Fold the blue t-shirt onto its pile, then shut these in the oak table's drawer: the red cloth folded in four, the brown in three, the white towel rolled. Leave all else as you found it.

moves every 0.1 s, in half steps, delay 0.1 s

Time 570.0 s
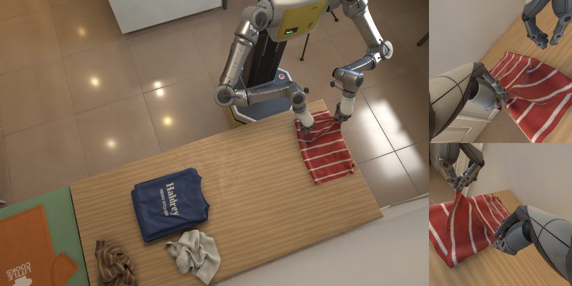C570 R617882407500600500565500424009t516536634i525562636m506561635r489565632e512842432 L663881420500600500506500600000t518455633i526450634m506445636r489448632e724858505

R449490502500494500500r500504499 L472488501500510500500t501483493
R449490502i500501499 L472486501500510500500t501483493
R449490502502496500500e452464514 L472486501500508500500t501483493
R449494502502494500500 L464490500500508502500t501483493
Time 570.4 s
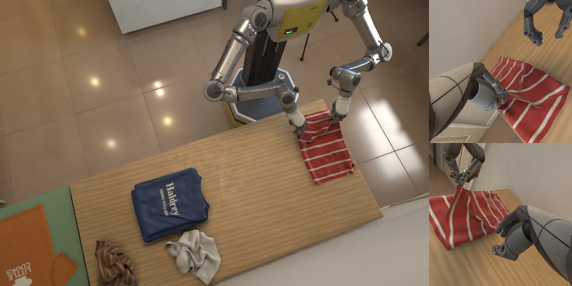C570 R605880407500600499568500427029t515528634i525574636m506574635r489574631e500837437 L657879420501600500513500599000t518455633i526450634m506445636r489448632e722857502

R447496502500492500500 L454494499500510502500t501483493
R443498503500492500500 L448494496500510500500t501483493
R443498503500492500500 L446494496500510500500t501483493
R445498502500492500500 L448494496500512500500t501483493
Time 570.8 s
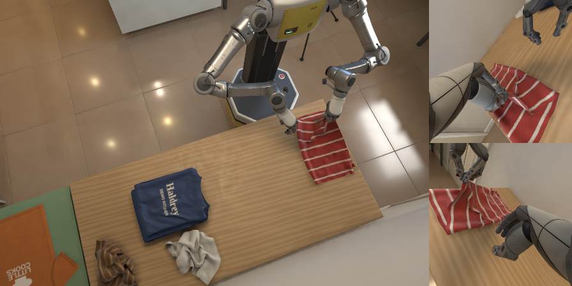C570 R594879407500600500572500431030t515528634i525574635m506574635r489574631e488829442 L647878419500600500520500598000t518455633i526450635m506445636r489448632e717857496

R447498502500494500500 L450494498500512500500t501483493
R465500504500496500500 L467506508500504500500t501483493
R488498503 L492518519498496502500t501483493
L503526527500494502500t501483493e503516523
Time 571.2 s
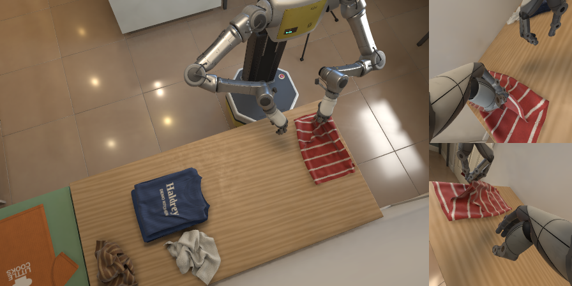C570 R583879407500600500576499435030t515528634i525574635m506574635r489574631e479822449 L637878418501600500527500596000t518455633i526449635m506445636r489448632e711858491

L507528529500494500500t501483493
R511502507 L517526526500492500500t501483493
R523506513500502500500 L529528524500492500500t501483493
R532506516 L538526523500492500500t501483493
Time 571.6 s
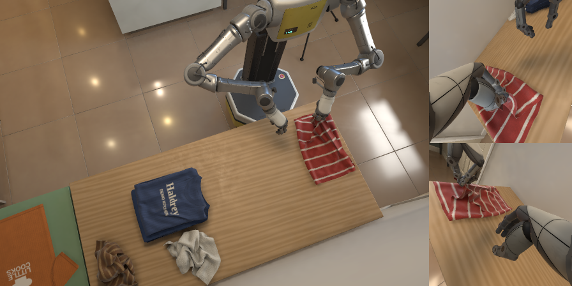C570 R584879407500600500576500435030t515528634i525574635m506574635r489574631e479822448 L638884424500600500522500598000t518455633i526450635m506445636r489448632e713862497

R534506516500502502500 L540526523500490500500t501483493
R534506516 L542528523500490500500t501483493
R532508516500502500500 L540528523500492500500t501483493
R532506516 L538526523500492500500t501483493
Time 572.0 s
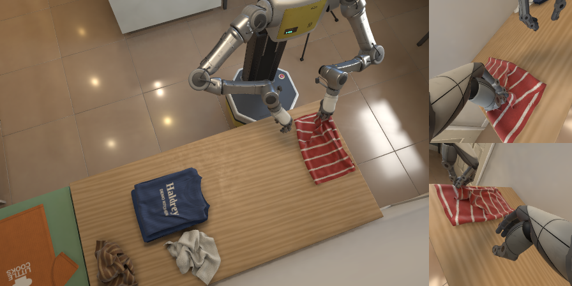C570 R590881410500600500575500433030t515528634i525574635m506574635r489574631e485829445 L646890428500600500515500599000t518455633i526450635m506445636r489448632e717865506

R532506518500502500500 L538526523500490498500t501483493
R530508516500504500500 L532530520500492498500t501483493
R528510515500506500500 L524532517500494500500t501483493
R528510515500506500500 L522532517500494500500t501483493e511506529
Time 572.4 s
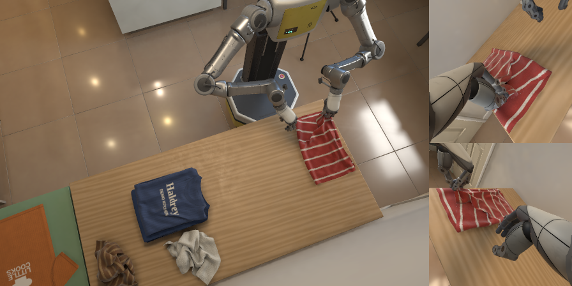C570 R597883413500600500573500432030t515528634i525574635m506574635r489574631e491836443 L654896432500600500508500600000t518455633i526450635m506445636r489448632e720867516

R528510515500506500500 L522532517500494500500t501483493e509506529
R528510515500506500500 L520532515500494500500t501483493e505508529
R526508515500506500500 L520532515500494500500t501483493e504508531
R517506512 L515526512498496500500t501483493e503506523
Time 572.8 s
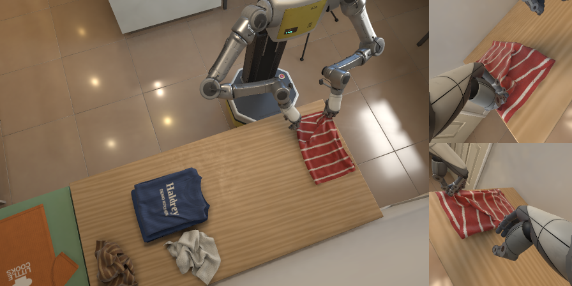C570 R603886416500600500570500428030t515528634i525574635m506574635r489574631e497842442 L659904435500600500504500600000t518455633i526450635m506445636r489448632e722869523

L507520509t501483493
L501516506500498500500t501483493
R500498502 L500514504t501483493
L500508504t501483493
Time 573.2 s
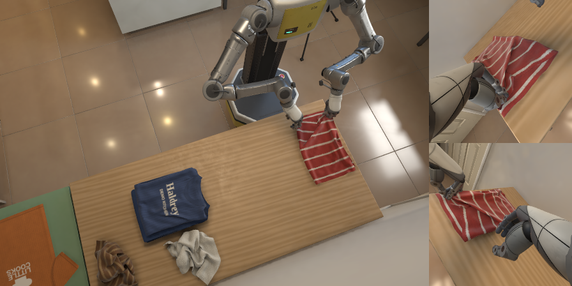C570 R606887417500600500568500427030t515528634i525574635m506574635r489574631e500845441 L661909437500600500502500600000t518455633i526450635m506445636r489448632e722870527

Lt501483493
L502502502t501483493
Lt501483493
Lt501483493
R502498502 Lt501483493
R527502493503496504500e533492474 L500502504t501483493
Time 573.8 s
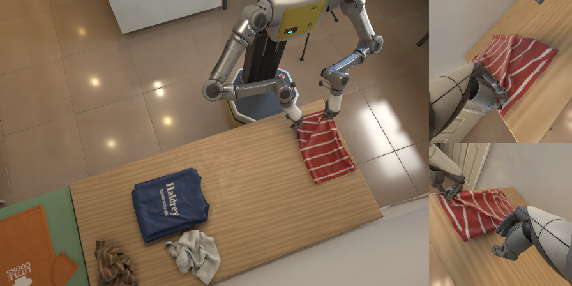C570 R606887417500600500569500427030t515528634i525574635m506574635r489574631e500845441 L661910437500600500501500600000t518455633i526450635m506445636r489448632e722871527

R559508481507488511500 Lt501483493
R578512473510484515500 L502504502t501483493
R580512473510484515500 Lt501483493
R578508473510484513500 L502504504t501483493
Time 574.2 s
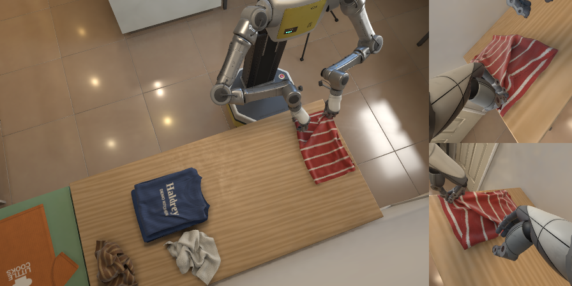C570 R616889414492600505573509433030t515528634i525574635m506574635r489574631e512843433 L661910437500600500501500600000t518455633i526450635m506446636r489448632e722871527

R578508475510484513500 L501504506t501483493
R578510475510484513500 Lt501483493
R579512475509484513500 Lt501483493
R578512475509484513500 L502504504t501483493
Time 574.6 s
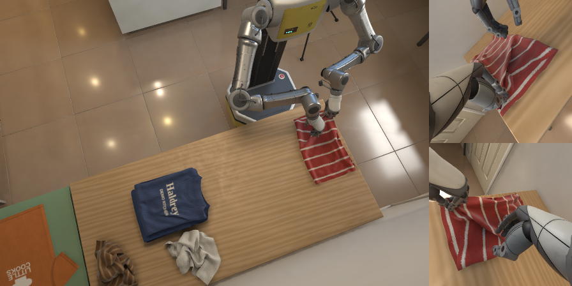C570 R633892408480597513579524444030t515528634i525574635m506574635r489574631e534839424 L661910437500600500501500600000t518455633i526450635m506445636r489448632e722871528

R576512475509484511500 L501506506t501483493
R550518484505490507500 Lt501483493
R519530494 Lt501483493
R500536500 Lt501483493
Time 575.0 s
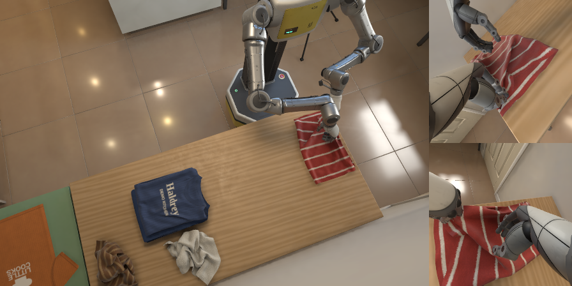C570 R648895403469594517582535455030t515528634i525574635m506574635r489574631e554836421 L662910438500600499501501600000t518455633i526450635m506445636r489448632e722871528

R494538501 Lt501483493
R496538502 Lt501483493
R498536504 Lt501483493
R486524514500500500500 Lt501483493
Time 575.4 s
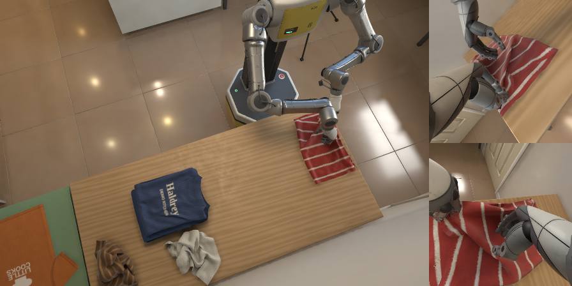C570 R647904403470594516582534455030t515528634i525574635m506574635r489574631e555840423 L661910438500600499501501600000t518455633i526449635m506445636r489448632e722871528

R470510529e468506502 Lt501483493
R459500537 Lt501483493
R457498539 Lt501483493
R459500539 Lt501483493
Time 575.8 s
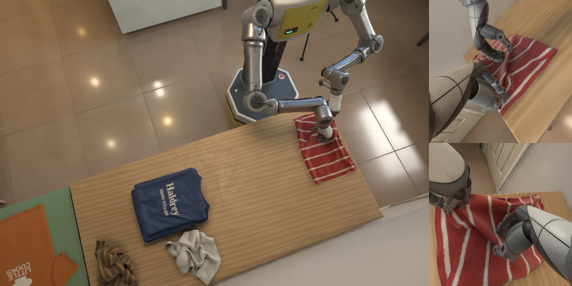C570 R642907408470594516582534455030t515528634i525574635m506574635r489574631e549843424 L661910438500600499501501600000t518455633i526449635m506445636r489448632e722871528

R461500538 Lt501483493
R459500537 Lt501483493
R459500537 Lt501483493
R458500533 Lt501483493
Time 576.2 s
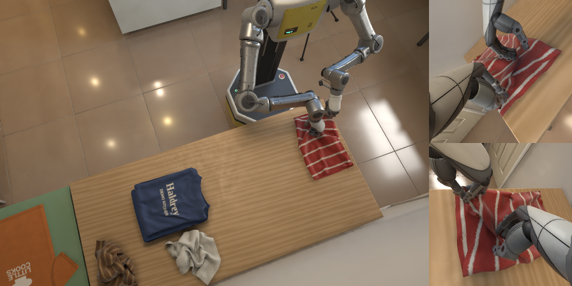C570 R633907416470594516582534454030t515528634i525574635m506574635r489574631e539845426 L661910438500600499501501600000t518455633i526449635m506445636r489448632e722871528

R457500525 Lt501483493
R457500521 Lt501483493
R457498521 Lt501483493
R457498521 Lt501483493
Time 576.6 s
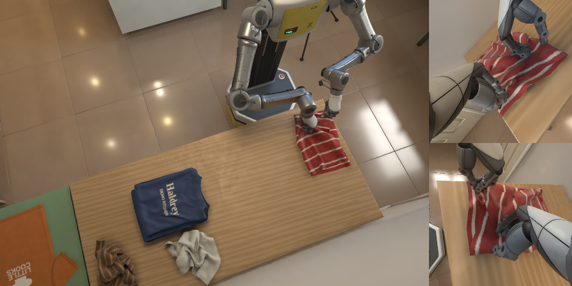C570 R624907422470594516582534455030t515528634i525574635m506574635r489574631e530846428 L661910438500600499501501600000t518455633i526449635m506445636r489448632e722871528

R459500521 Lt501483493
R457500521 Lt501483493
R457500521 Lt501483493
R457500521 Lt501483493
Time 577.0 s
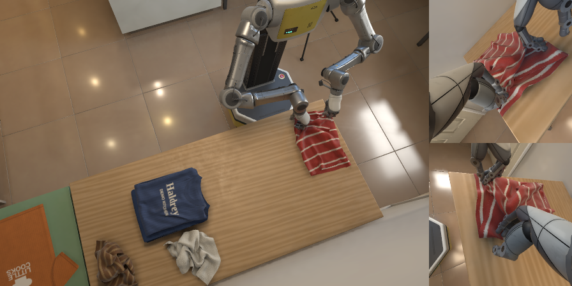C570 R615907426470594516582534455030t515528634i525574635m506574635r489574631e520846431 L661910438500600499501501600000t518455633i526449635m506445636r489448632e722871528

R459498519 Lt501483493
R464482516 Lt501483493
R472462513e474470495 Lt501483493
R479452510 Lt501483493
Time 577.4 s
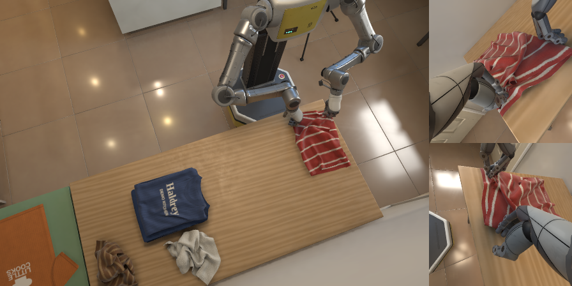C570 R606906430470594516582534455030t515528634i525574635m506574635r489574631e511844434 L661910438500600499501501600000t518455633i526450635m506445636r489448632e722871528

R479450506 Lt501483493
R485456494497506494500 Lt501483493
R494464481491512487500 Lt501483493
R499468472488516482500 Lt501483493
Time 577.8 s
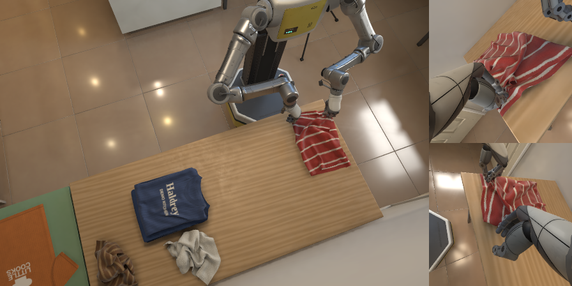C570 R602896431472595515582532453030t515528634i525574635m506574635r489574631e506838433 L661910438500600499501501600000t518455633i526450635m506445636r489448632e722871528

R502470470486516482500 Lt501483493
R501470472486516482500 Lt501483493
R501472474486514482500 Lt501483493
R499472472486516482500 Lt501483493
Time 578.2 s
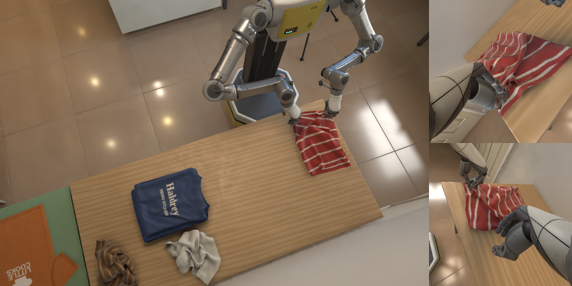C570 R602889424487599509579516441030t515528634i525574635m506574635r489574631e500838437 L661910438500600499501501600000t518455633i526450635m506445636r489448632e722871528

R501472472486516482500 Lt501483493
R502482484491510489500 Lt501483493
R500492496 Lt501483493
R500498502498500498500 Lt501483493
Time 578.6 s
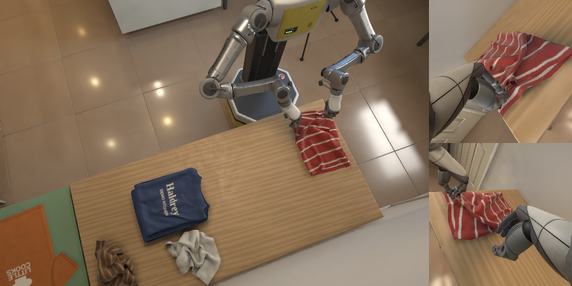C570 R603884418499600501573501432030t515528634i525574635m506574635r489574631e496839441 L661910438500600499501501600000t518455633i526449635m506445636r489448632e722871528

Lt501483493
Lt501483493
Lt501483493
Lt501483493
L500506502500502500500t501483493 B500499502
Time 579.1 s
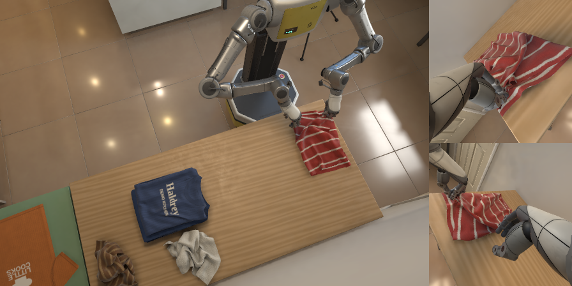C570 R603884418500600500573500432030t515528634i525574635m506574635r489574631e495839441 L661910438500600499501501600000t518455633i526450635m506445636r489448632e722871528

Lt501483493 B500497504
L498504500502502500500t501483493 B500496506
L498506500502504500500t501483493 B500495508
L498506500t501483493 B500494509
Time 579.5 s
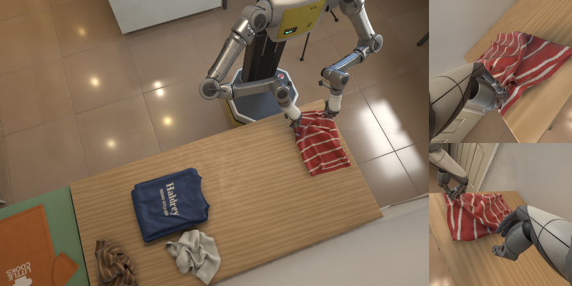C570 R603884418500600500574500433030t515528634i525574635m506574635r489574631e496839440 L661910438500600500502500600000t518455633i526449635m506445636r489448632e721870528

L498504500500504500500t501483493 B500493510
L496506500500506500500t501483493 B501492512
L496506498500506500500t501483493 B501490514
L497506496502506500500t501483493 B500489515
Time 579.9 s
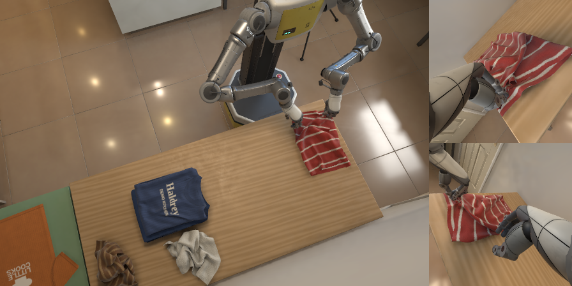C570 R605884417500600500577500436030t515528634i525574635m506574635r489574631e496839435 L661910438500600499502501600000t518455633i526449635m506445636r489448632e720870530

L495504495502506500500t501483493 B500489517
L494504497500506500500t501483493 B501489518
L495506495500508500500t501483493 B501487519
L497506496500508500500t501483493 B500486520
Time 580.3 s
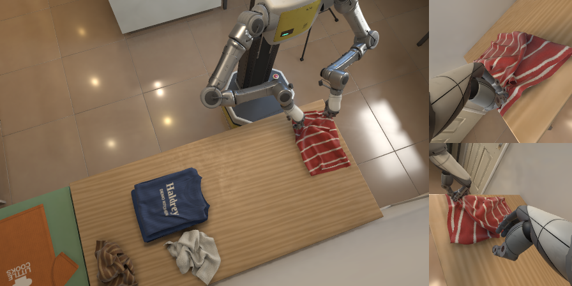C570 R607884415500600500580500440030t515528634i525574635m506574635r489574631e498839429 L661910438501600499501501600000t518455633i526449635m506445636r489448632e716869533

L495504495502508500500t501483493 B500486521
R500498502 L495504495502510500500t501483493 B501486521
L495506493500510502500t501483493 B501485522
L495506493500508502500t501483493 B501485523
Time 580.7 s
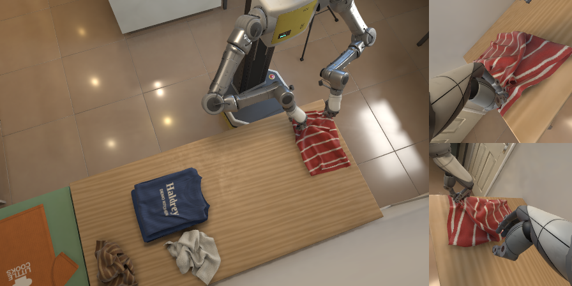C570 R610884414500600500584500445030t515528634i525574635m506574635r489574631e500839420 L661910438501600500502500600000t518455633i526450635m506445636r489448632e712867536

L495504493500508500500t501483493 B501484524
L495506493500510500500t501483493 B501484524
L493506493502510500500t501483493 B501484524
L495504493502510500500t501483493 B500484524
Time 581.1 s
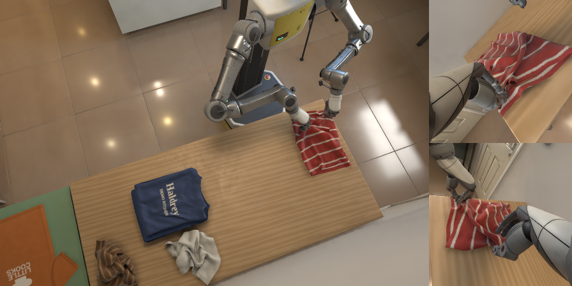C570 R613884412500600500587500451030t515528634i525574635m506574635r489574631e503839410 L662910438500600499502501600000t518455633i526450635m506445636r489448632e707866539

L495504493500510500500t501483493 B500484524
L495504495500510500500t501483493 B501484524
L495506493500510502500t501483493 B501484523
L495506493500508502500t501483493 B501484523
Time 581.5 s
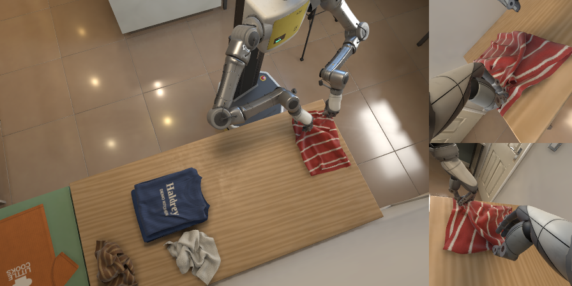C570 R617884411500600500591500458030t515528634i525574635m506574635r489574631e507839401 L662910438501600500502500600000t518455633i526449635m506445636r489448632e702865542

L495504495500508500500t501483493 B501485523
L495504493500510500500t501483493 B501486522
L495504495502508500500t501483493 B500486520
L497504496502508500500t501483493 B500486520
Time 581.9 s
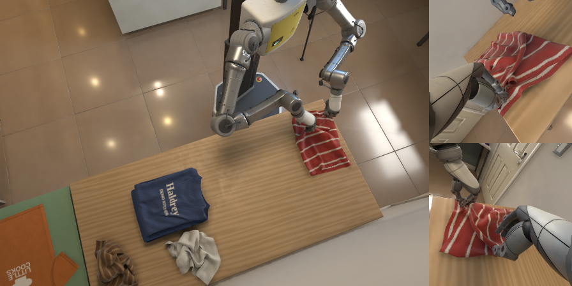C570 R620884410500600500593500464030t515528634i525574635m506574635r489574631e511839393 L662910438500600499501501600000t518455633i526449635m506446636r489448632e698863545

L495504495500508500500t501483493 B501487519
L495506495500506500500t501483493 B501488518
L495504495500506500500t501483493 B500489516
L496504498500506502500t501483493 B500490515
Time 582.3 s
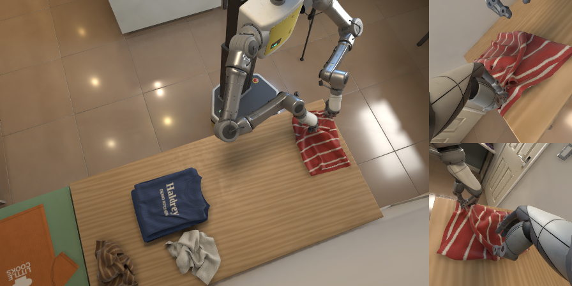C570 R623884409500600500595500470030t515528634i525574635m506574635r489574631e515839385 L662910438501600500501500600000t518455633i526450635m506446635r489448632e693862546

L496504498500506502500t501483493 B500491514
L496504500500506500500t501483493 B500491513
L496506500t501483493 B501492511
L496506500502504500500t501483493 B501494509
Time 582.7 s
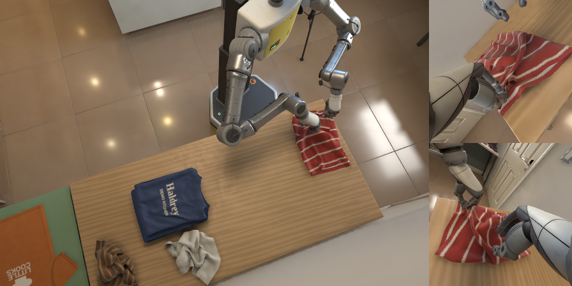C570 R625884409500600500597500474030t515528634i525574635m506574635r489574631e519839380 L662910438501600499501501600000t518455633i526450635m506446636r489448632e689861548

L498504500t501483493 B500495507
Lt501483493 B500496506
L498504502500502500500t501483493 B500498504
Lt501483493 B500499502
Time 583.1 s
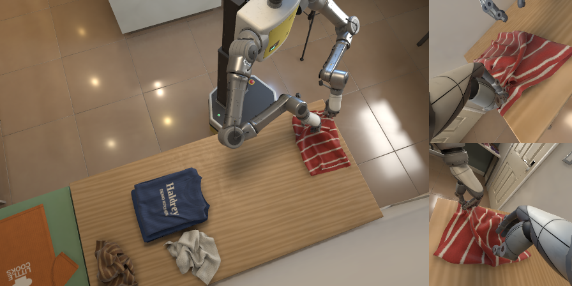C570 R626884409500600500597500476030t515528634i525574635m506574635r489574631e520839378 L662910438501600500501500600000t518455633i526449635m506446636r489448632e688861548

Lt501483493
Lt501483493
Lt501483493
Lt501483493
Lt501483493
Lt501483493
Lt501483493
Lt501483493
Lt501483493
Lt501483493
R509500493500498500500t500498500i500502500m500502500r500502500 L500498502500500500500t501483493
R530502469500496502500 Lt501483493
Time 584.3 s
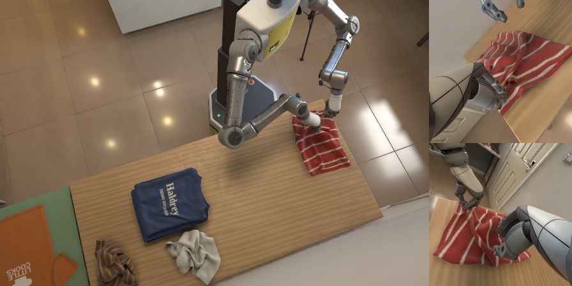C570 R626884409500600500597500476030t515528634i525574635m506574635r489574631e521839377 L662910438501600500501500600000t518455633i526449635m506446636r489448632e688860548

R548502451500492504500 Lt501483493
R555502446500492502500 Lt501483493
R553502444500492502500 Lt501483493
R553502446500492502500 Lt501483493
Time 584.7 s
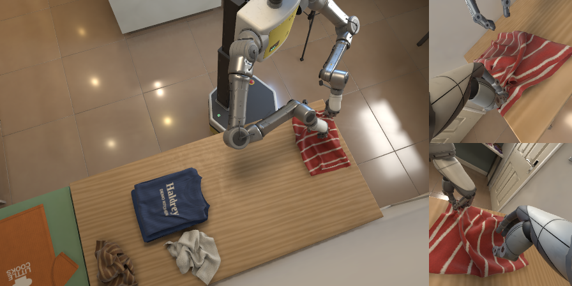C570 R635885399498600500598502481034t515526634i525576635m506576635r489576631e527836375 L662910438501600500501500600000t518455633i526449635m506445636r489448632e688860548

R553502446500492502500 Lt501483493
R553502444500492502500 Lt501483493
R553502444500492502500 Lt501483493
R553502444500492502500 Lt501483493
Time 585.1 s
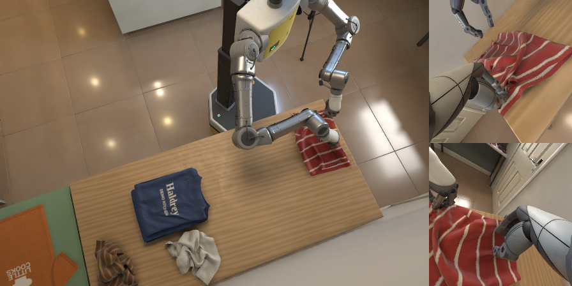C570 R647886387495600500599505487034t515526634i525576635m506576635r489576631e537832373 L662910438501600500501500600000t518455633i526449635m506445636r489448632e688860548

R553502446500492502500 Lt501483493
R553502446500492502500e560482501 Lt501483493
R553502446498492502500e564480504 Lt501483493
R553502444498492502500 Lt501483493
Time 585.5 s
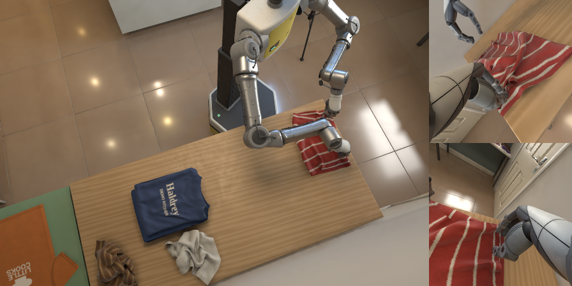C570 R659887374492600501600508494034t515526634i525576635m506576635r489576631e549828373 L662910438501600500501500600000t518455633i526449635m506445636r489448632e688860548

R544502455500494502500 Lt501483493
R523500477 Lt501483493
Lt501483493
R498498504498500498500 Lt501483493
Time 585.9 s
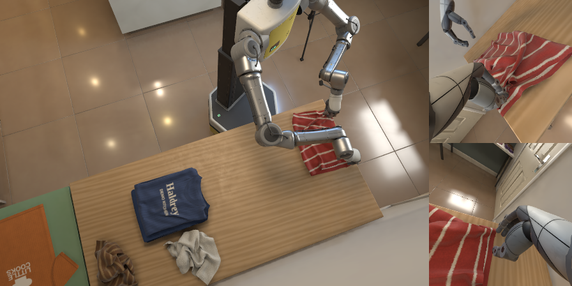C570 R668888364491600501600509498034t515526634i525576635m506576635r489576631e560825374 L662910438500600500501500600000t518455633i526449635m506445636r489448632e688860548

R498498504 Lt501483493
R486494500502504498500 L498492500t501483493
R456484499511512493500 L497470496500504500500t501483493
R428476499519520490500 L495450491500508500500t501483493
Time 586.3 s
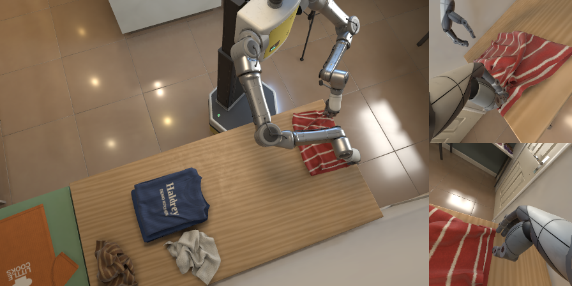C570 R667887364492600501600508497034t515526634i525576635m506576635r489576631e559825374 L662909438500600500501500600000t518455633i526449635m506445636r489448632e688860548

R418472498522524488500 L491442491500508500500t501483493
R418472498522524488500 L493440491500508500500t501483493
R419474500523522491500 L495442491500508500500t501484493
R425478503523522491500 L495440487500508502500t501484493
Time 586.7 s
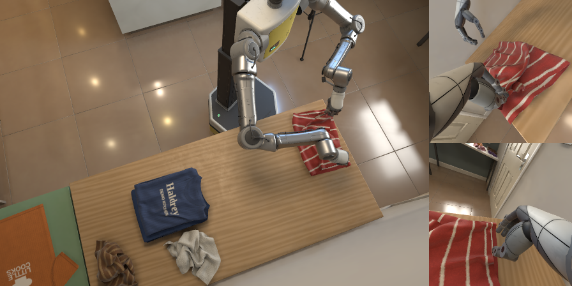C570 R651882364502599516598501481034t515526634i525576635m506576635r489576631e538825371 L661898436501600499507501600000t518455633i527449635m506445636r489448632e693854544

R437486509519524490500 L492430481498510502500t501483493
R446494512517524492500e435498508 L491422477494512501500t501484493
R452496514517522492500 L489420476492512503500t501483493
R454496515517522492500 L491420477494510503500t501484493
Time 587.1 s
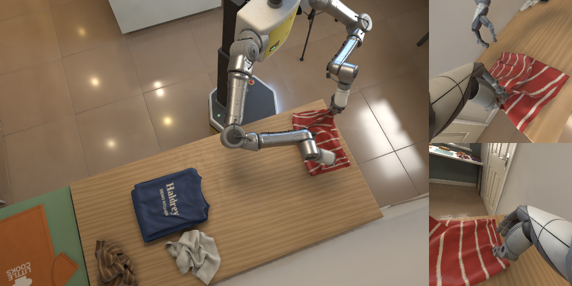C570 R637879366513595529593498464034t515526634i525576635m506576635r489576631e519824372 L659883432500600497514503599000t518455633i527449635m506445636r489448632e697846539

R452496514517522492500 L491418477494510503500t501484493
R452496512515522490500 L489418476492512503500t501484493
R452498514515522490500 L489418476492512501500t501484493
R452498516515522492500 L491420477492512501500t501484493
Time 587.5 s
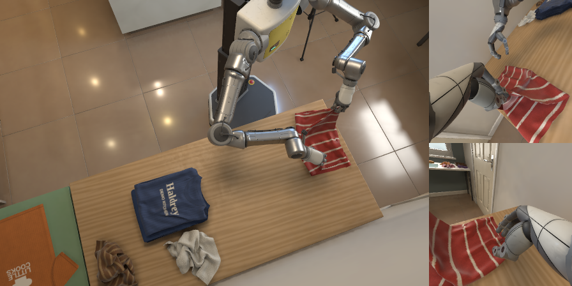C570 R627878368525590537586497449034t515526634i525576635m506576635r489576631e505825376 L657865425497600492523509597000t518455633i527449635m506445636r489448632e701836532

R454498515515522492500 L491420477492512503500t501484493
R454498515515520490500 L491420477494510503500t501484494
R452498516517520490500 L491420477494510501500t501484494
R456498515515522492500 L487422474492510499500t501484494
